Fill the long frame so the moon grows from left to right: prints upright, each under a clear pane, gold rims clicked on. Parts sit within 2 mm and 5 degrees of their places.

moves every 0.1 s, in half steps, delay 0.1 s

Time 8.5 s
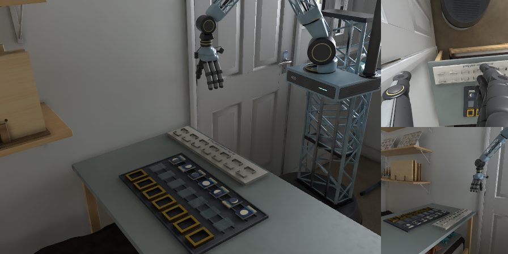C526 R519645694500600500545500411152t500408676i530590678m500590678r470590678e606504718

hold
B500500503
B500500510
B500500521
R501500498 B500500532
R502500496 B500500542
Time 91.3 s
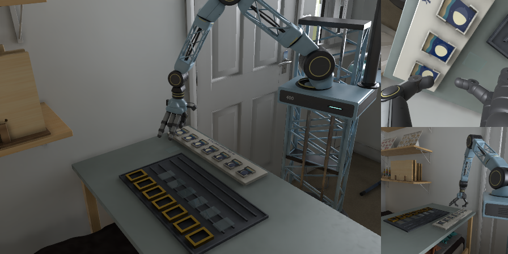C526 R479701664494600498443495418042t500466658i530624657m500532660r470624657e543535651

R495500473502568496500
R494500472501570498500
R494498472501570498500
R493498474502568496500
R494500472500568496500
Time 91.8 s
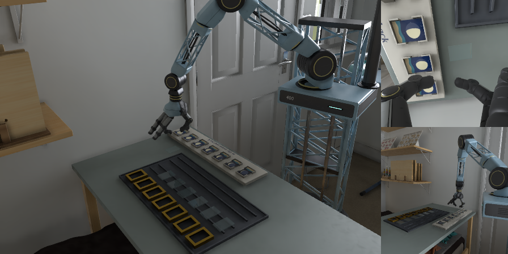C526 R477701657497600502405498468042t500466658i530624657m500532660r470624657e542538631

R494502472499568497500
R493500474499568497500
R495500475499568497500
R495500473498570499500
R494502472498570499500e500522446
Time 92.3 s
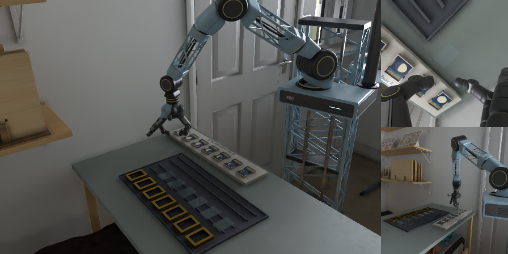C526 R476701650501600501405500531042t500466658i530624657m500532660r470624657e541543616

R494506472498568499500e499526448
R493512474498564499500e496528458
R496518480496558498500e495526470
R498524486497544501500
R499530488498528499500
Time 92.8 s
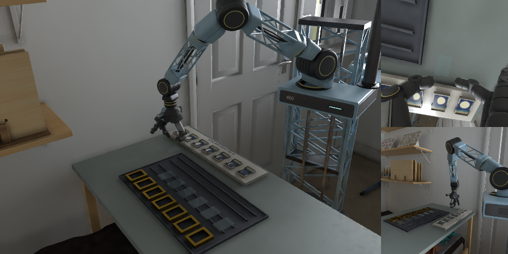C526 R475705644502600498435502576042t500466658i530624657m500532660r470624657e540550606

R498528495500514500500
R498520499
R502512501
hold
R500502500
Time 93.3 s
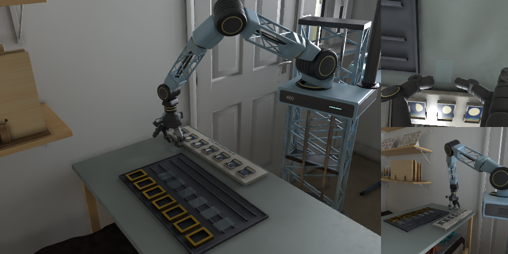C526 R475710643502600498440503580042t500466658i530624657m500532660r470624657e538554606

hold
hold
hold
R496514491501502503500
R491528487503502504500
R492530489504500502500
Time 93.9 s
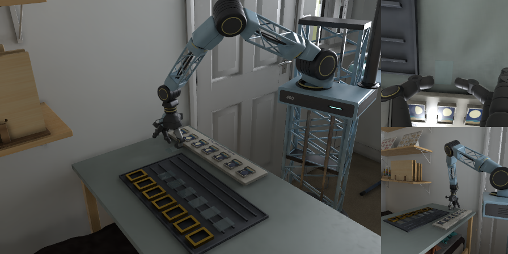C526 R474713642500600499440501580042t500466658i530624657m500532660r470624657e537556605

R497520496
R500510504
R497504505
R496502504
R496502504
